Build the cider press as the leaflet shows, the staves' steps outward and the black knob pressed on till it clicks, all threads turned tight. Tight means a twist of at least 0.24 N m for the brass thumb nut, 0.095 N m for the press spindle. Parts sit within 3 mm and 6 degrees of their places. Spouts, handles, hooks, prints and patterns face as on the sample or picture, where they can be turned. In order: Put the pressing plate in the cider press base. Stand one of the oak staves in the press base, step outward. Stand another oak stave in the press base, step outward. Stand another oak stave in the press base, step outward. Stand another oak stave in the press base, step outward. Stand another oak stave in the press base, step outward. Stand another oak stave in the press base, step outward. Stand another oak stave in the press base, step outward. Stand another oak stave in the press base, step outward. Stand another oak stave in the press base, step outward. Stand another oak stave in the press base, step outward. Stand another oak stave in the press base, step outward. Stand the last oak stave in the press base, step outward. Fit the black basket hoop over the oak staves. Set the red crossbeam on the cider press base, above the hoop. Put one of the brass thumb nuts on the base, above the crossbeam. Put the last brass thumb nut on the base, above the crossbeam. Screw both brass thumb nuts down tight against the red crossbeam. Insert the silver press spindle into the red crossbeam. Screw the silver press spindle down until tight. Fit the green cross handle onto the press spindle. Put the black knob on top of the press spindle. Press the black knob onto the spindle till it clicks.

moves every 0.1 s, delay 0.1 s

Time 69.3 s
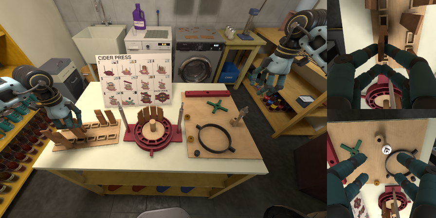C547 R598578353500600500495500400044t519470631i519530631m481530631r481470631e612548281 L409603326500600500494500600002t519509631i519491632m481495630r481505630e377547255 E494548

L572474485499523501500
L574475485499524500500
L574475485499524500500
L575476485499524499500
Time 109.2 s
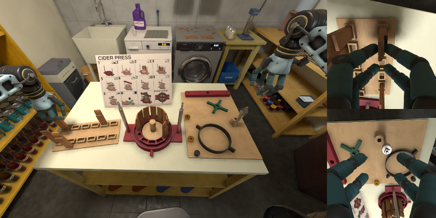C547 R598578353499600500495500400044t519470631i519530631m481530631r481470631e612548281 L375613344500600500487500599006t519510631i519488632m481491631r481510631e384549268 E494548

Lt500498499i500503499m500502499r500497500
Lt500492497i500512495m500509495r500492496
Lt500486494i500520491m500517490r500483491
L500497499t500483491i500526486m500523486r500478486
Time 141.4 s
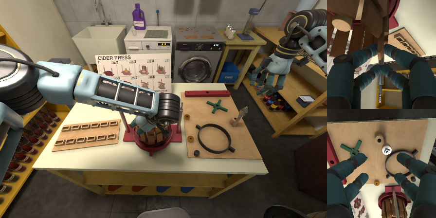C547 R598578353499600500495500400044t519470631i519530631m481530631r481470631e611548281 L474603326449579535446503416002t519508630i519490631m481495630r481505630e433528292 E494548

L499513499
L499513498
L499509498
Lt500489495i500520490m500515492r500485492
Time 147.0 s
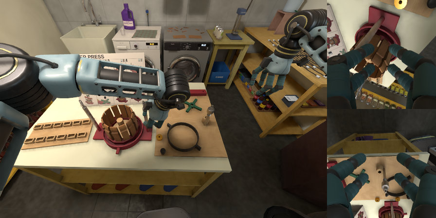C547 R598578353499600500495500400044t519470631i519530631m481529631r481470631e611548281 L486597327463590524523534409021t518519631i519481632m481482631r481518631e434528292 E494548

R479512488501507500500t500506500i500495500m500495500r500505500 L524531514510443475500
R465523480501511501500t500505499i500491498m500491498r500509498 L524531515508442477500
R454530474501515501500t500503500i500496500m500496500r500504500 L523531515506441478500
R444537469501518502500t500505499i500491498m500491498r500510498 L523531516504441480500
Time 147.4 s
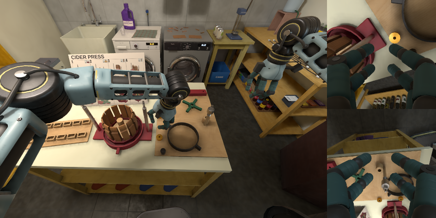C547 R591583349499600501487501401027t519478630i519521630m481521630r481479631e613549279 L495607332477596514581527448021t518519631i519481632m481481631r481518631e438537295 E494548

R440539467501520503500t500513496i500481493m500482493r500519493 L522531517502440481500
R439540466501520503500t500501500i500497499m500497500r500503499 L522531519499440483500
R439540466500520503500t500507498i500489496m500489496r500511496 L521531519497440484500
R439541466500520503500t500495503i500510504m500510504r500490504 L520530519496443487500
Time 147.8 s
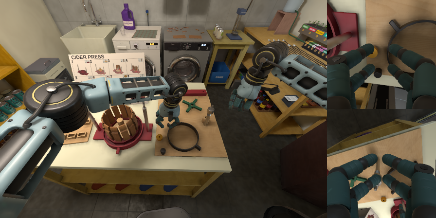C547 R572595339498600503466502406008t519485629i519510627m481510628r481491627e615553275 L503618338491600503599509512021t518519631i519481632m481481631r481518631e443547296 E494548

R438541466500520504500t500496502 L518528517495447489500
R438541466501520504500 L515522514495457492500
R439541467501520503500 L510516510496468494500
R444545469500518503500e484519518 L506509505497481496500
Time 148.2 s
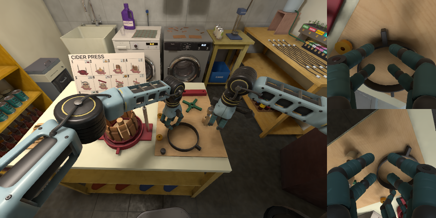C547 R552609329496600505446502416019t519482631i519517631m481517631r481483631e614558277 L509627343503600495577501564021t518519631i519481632m481481631r481518631e451556295 E494548

R451547473500516503500 L502504502499491498500
R466544481500511502500r500499500
R480537488
R491524494500503501500
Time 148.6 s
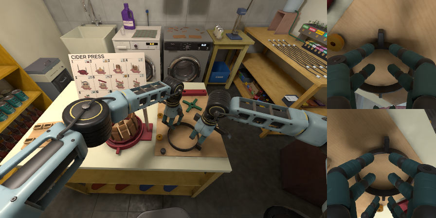C547 R537624321495600506432501426020t519482631i519518631m481519631r481482631e609564282 L511628344506600494569500573021t518519631i519481632m481481631r481518631e455558294 E494548

hold
hold
R499500499
hold
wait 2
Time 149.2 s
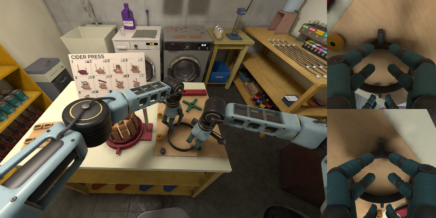C547 R536628320494600506431500427020t519482631i519518631m481519631r481481631e607567283 L511628344506600494569500573021t518519631i519481632m481481631r481518631e455558294 E494548

hold
R498498499
hold
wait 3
R499507499 L498507498
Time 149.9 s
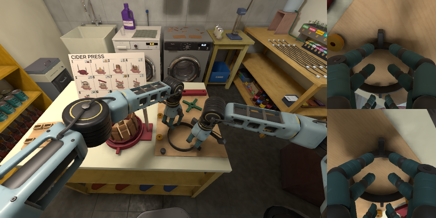C547 R536628320494600506431500427020t519482631i519518631m481519631r481481631e607567283 L511628344506600494569500573021t518519631i519481632m481481631r481518631e455558294 E494548

R499515499501500500500 L498514498
R499521499 L498520498
R499521499 L499520499
R500514499 L499514499
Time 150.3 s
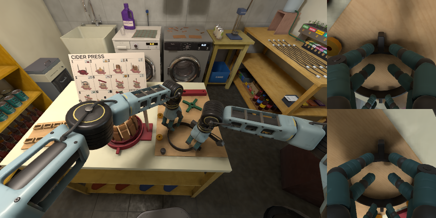C547 R536633321494600506431500427020t519482631i519518631m481519631r481481631e607568283 L511633344506600494569500573021t518519631i519481632m481481631r481518631e455560293 E494548

R500507499
hold
Rt500504500i500495500m500496500r500505500 Lt500494499i500506499m500504500r500495500
hold
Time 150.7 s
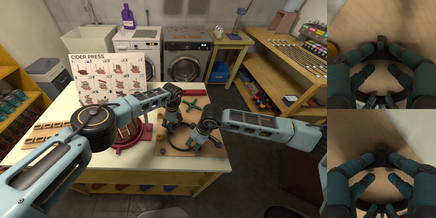C547 R536636321494600506431500427020t519482631i519518631m481519631r481481631e607569283 L511636345506600494569500573021t518519631i519481632m481482631r481518631e457562292 E494548

Rt500505500m500496500 Lt500494500i500506500m500504500r500495500
Rt500505500i500495500m500496500r500505500 Lt500496500i500505500m500505500r500495500
Rt500504500i500495500m500496500r500505500 Lt500496500i500505500r500495500
Rt500505500m500496500r500505500 Lt500495500i500500499m500504500r500495500
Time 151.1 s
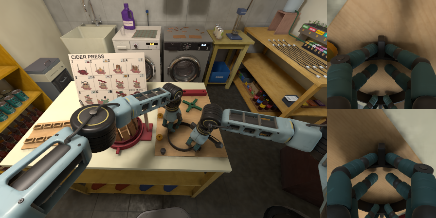C547 R536636321494600506431500427009t519488631i519513631m481514631r481487631e607569283 L511636345506600494569500573009t518512631i519487631m481487631r481512631e457562292 E494548

Rt500499500i500501500m500496500r500505500 Lt500501500m500505500r500495500
Rt500499500i500501500m500496500r500505500 Lt500501500i500499499r500495500
R499500499m500496500r500505500 Lm500505500r500495500
Rm500496500 Lm500505500
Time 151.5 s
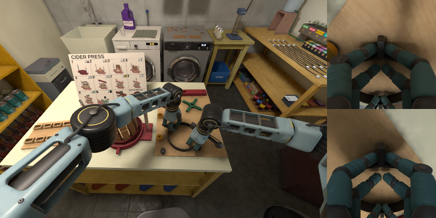C547 R536636321494600506431500427009t519487631i519513631m481509631r481493631e607569283 L511636345506600494569500573010t518512631i519486631m481491631r481507631e457562292 E494548

Rm500496500 Lt500493497i500509497m500508496r500491496
Rt500507497i500489496m500491496r500509495 Lt500481490i500527486m500525484r500474483
Rt500519491i500472485m500474484r500527483 Lt500471482i500540471m500538468r500461467
Rt500504498i500494497m500494497r500507497 Lt500471480i500542466m500540464r500459462
Rt500514493i500478488m500477487r500523486 Li500541467m500539465r500460463
Rt500524485i500463473m500464472r500536471 Lt500472482
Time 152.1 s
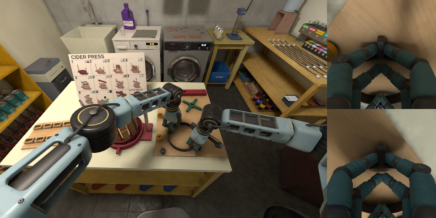C547 R536636321494600506431500427005t519490630i519511631m481506631r481496631e607569283 L511636344506600494569500573003t518508630i519489630m481495630r481504630e457562292 E494548

Rt500529481i500458466m500458464r500541463
Rm500459464
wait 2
R499486499t500527482 L499486498
R499471499 L499471498
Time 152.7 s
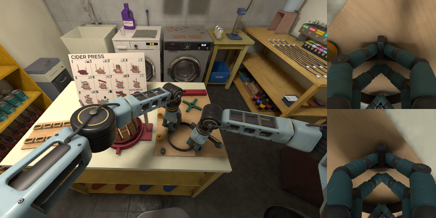C547 R536636321494600506431500427003t519491629i519510630m481505630r481496630e607569283 L511636344506600494569500573003t518508629i519489630m481495630r481504630e457562292 E494548

R499453499 L499453498
R499442498 L499442498
R499435498 L498435498
R499433498e499476507 L499433498
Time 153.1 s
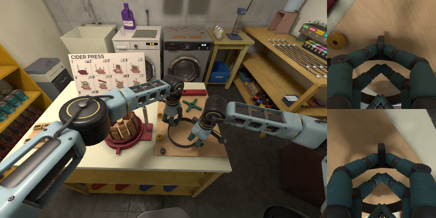C547 R536624320494600507431500428003t519491629i519510630m481505630r481496630e608565283 L511624344506600494569500573003t518508629i519489630m481495630r481504630e453556294 E494548

R499432499 L499433498
R499432499 L499433498
R498432499 L497433498
R496433500500499500500 L495433498500499500500i500541466
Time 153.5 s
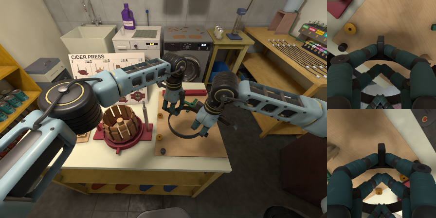C547 R536602320494600507431501428003t519491629i519510630m481505630r481496630e608558285 L511602344506600494569500573003t518508629i519489630m481495630r481504630e451545295 E494548

R488436503500496500500 L485437500500496500500
R478442507500493500500 L473443501500493500500
R465456513500489500500 L456456503500489500500
R454469517500486500500e462468529 L444469504500487500500e456482499
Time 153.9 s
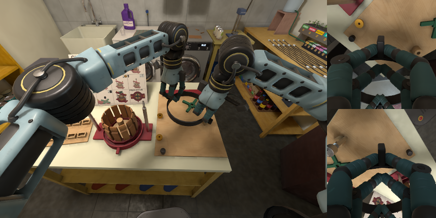C547 R533581322493600507433500425003t519491629i519510630m481505630r481496630e603552291 L507581345506600495566500575003t518508629i519489630m481495630r481504630e449535294 E494548

R448481521500484500500e458469527 L436482505500485500500e449487497
R445487522501483500500 L433489504500484500500
R444490523501483500500 L433491504500483500500
R443492523501483500500 L433492504499482501500
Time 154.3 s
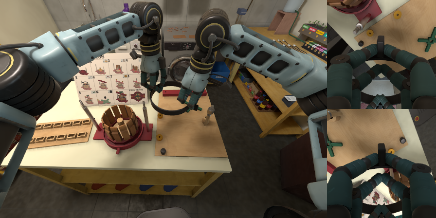C547 R518573328493600505447500415003t519491629i519510630m481505630r481496630e590543300 L489573347507600496553499585003t518508629i519489630m481495630r481504630e433530293 E494548

R442492523501483501500t500527483i500458465 L433492503499482501500
R441492522501483501500 L433492502499483501500
R440492520501483501500 L433492500500483500500
R439492517501482500500 L433492497500483500500
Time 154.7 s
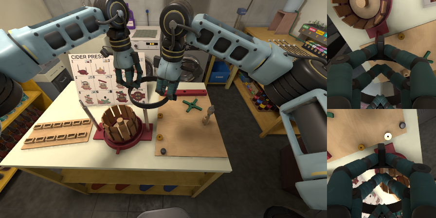C547 R500570336492600503464500407003t519491629i519510630m481505630r481496630e571539306 L467570348508600497535500594003t518508629i519489630m481495630r481504630e418529289 E494548

R438492513501483500500 L434492492500483500500t500473483i500542465
R439494508502483500500 L436493487500483500500
R442503501502484501500 L440502482500484500500
R449515496502485501500 L447515479500486500500
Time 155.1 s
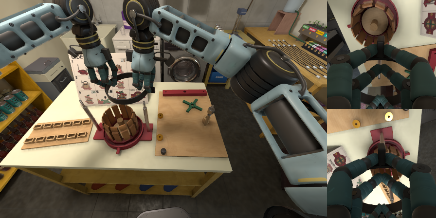C547 R480568341492600501483499401003t519491629i519510630m481505630r481496630e549536306 L445568347509600499517499599003t518508629i519489630m481495630r481504630e404529282 E494548

R463534495501489501500 L462534481499490501500
R477550496 L477550487499494501500
R491561499 L491560494499497501500
R498564500 L499563498e492520497
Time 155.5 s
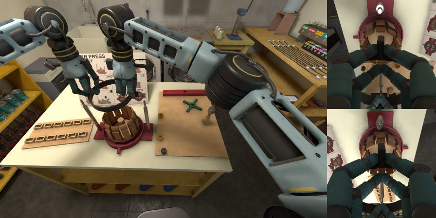C547 R466576340492600500497500400003t519491629i519510630m481505630r481496630e537538305 L431577342509600500503499600003t518508629i519489630m481495630r481504630e393534274 E494548

R501557500 L502555498
R501545498 L501544498
R501528497 L501527497
hold
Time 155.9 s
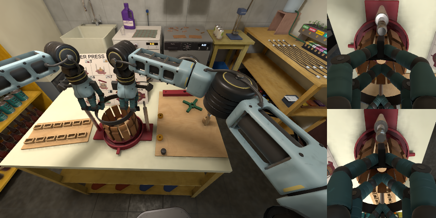C547 R464596340491600500498500400003t519491629i519510630m481505630r481496630e538548305 L430596341509600500502500600003t518508629i519489630m481495630r481504630e389540273 E494548

hold
hold
hold
R501499499
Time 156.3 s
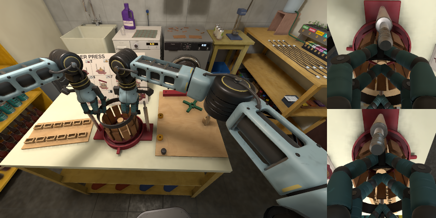C547 R464599340491600501498500400003t519491629i519510630m481505630r481496630e538550306 L430599341509600500502500600003t518508629i519489630m481495630r481504630e389542273 E494548

Rt500526484i500458464
hold
L503499499
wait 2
L503498499
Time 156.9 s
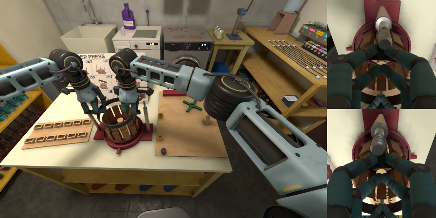C547 R464599340491600501498500400003t519491629i519510630m481505630r481496630e538550306 L430599341509600500502500600003t518508629i519489630m481495630r481504630e390542273 E494548

hold
Lt500474484i500542464
hold
R500500499 L502500499
R500502499499500500500 L502502500499500500500
R500505500498500500500 L502505500498500500500
R500506500497500501500 L502506501497501500500
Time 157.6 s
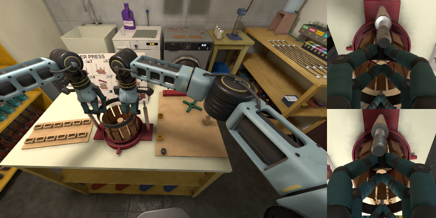C547 R464600340491600500498500400003t519491629i519510630m481505630r481496630e538550306 L430599341508600500502500600003t519508629i519489630m481495630r481504630e390542273 E494548

R500507500497500501500 L502506501497501500500
R500506499 L502506501
R500506499 L502506499
R500506499 L502506499499500501500
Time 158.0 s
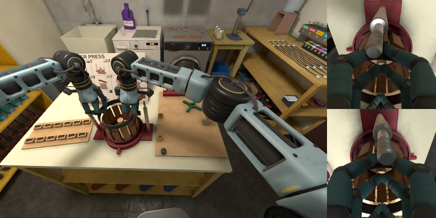C547 R464602341491600497498497400003t519491629i519510630m481505630r481496630e537551305 L430602342509600496503503600003t519508629i519489630m481495630r481504630e391543275 E494548

R500506499 L502506498
R500506499 L502506499
R501506499 L503506499500500500500
R501506498 L502506499
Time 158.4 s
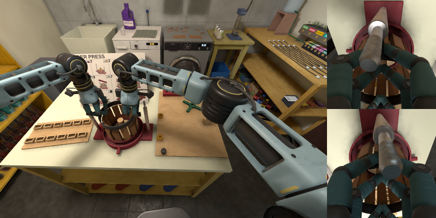C547 R464604341491600497498496400003t519491629i519510630m481505630r481496630e537552305 L430604342508600495503504600003t519508629i519489630m481495630r481504630e392543275 E494548

R500506498 L502506499
R500506498 L502506498
R500506498 L502506498
R501506498 L502506498
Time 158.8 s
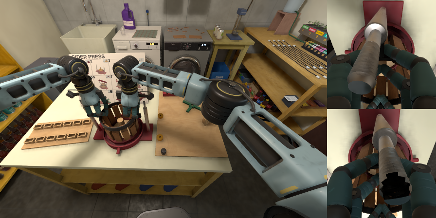C547 R464606341491600497498497400003t519491629i519510630m481505630r481496630e537553305 L430606342508600496503504600003t519508629i519489630m481495630r481504630e391544276 E494548

R501506498 L502506499
R501506499 L502506499
R500506499 L502506499t500474485i500542463
R500506499t500526485i500458463 L502506499
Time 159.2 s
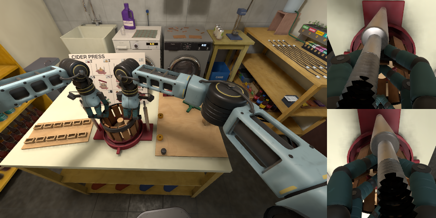C547 R464609341491600497498497400003t519491629i519510630m481505630r481496630e537554305 L430608342508600495503504600003t519508629i519489630m481495630r481504630e392545276 E494548

R500506499 L502506499
R500505499
hold
L502502498
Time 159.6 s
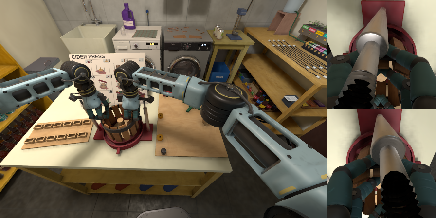C547 R464610341491600497498497400003t519491629i519510630m481505630r481496630e537555305 L430610342508600496503504600003t519509630i519489630m481495630r481504630e392546276 E494548

R501499499 L501499499
hold
hold
L502499499
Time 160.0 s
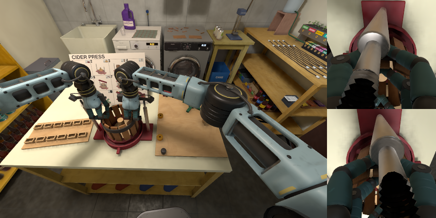C547 R464610341491600497498497400003t519490629i519510630m481505630r481496630e536555305 L430610342508600496503504600003t519509630i519489630m481495630r481504630e392546276 E494548

hold
hold
R500500498t500515492i500473483m500474483r500526482 Lt500484492i500527483m500525484r500474483
Rt500501500i500497499m500497499r500503499 Lt500499500i500503499m500503499r500497499
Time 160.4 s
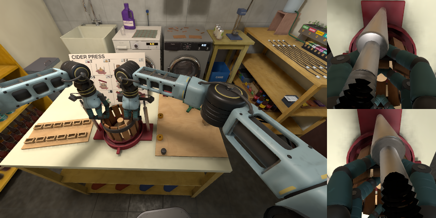C547 R464610341491600497498497400003t519490630i519510630m481505630r481496630e537555305 L430610342508600496503504600003t519509630i519489630m481495630r481504630e392546276 E494548

Rt500498500i500502500m500502500r500498500 Lt500502500i500498500m500498500r500502500
Rt500496500i500504500m500504500r500496500 Lt500504500i500496500m500496500r500504500
Ri500503500 L502500499t500504499m500496499r500504499
Lt500503500
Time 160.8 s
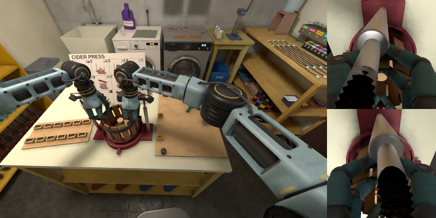C547 R464610341491600497498497400010t519487630i519513630m481509631r481493631e536555305 L430610342508600496503504600010t519512630i519486630m481491630r481507631e392546276 E494548

Rm500506500r500493500 Lt500501500m500497500r500503500
Rt500500501i500501500r500493500 Li500501500m500496500r500506500
R502494499t500499501m500505500 L501494498t500501501i500500501m500496501
R502484499i500501500r500496500 L501482499r500505501
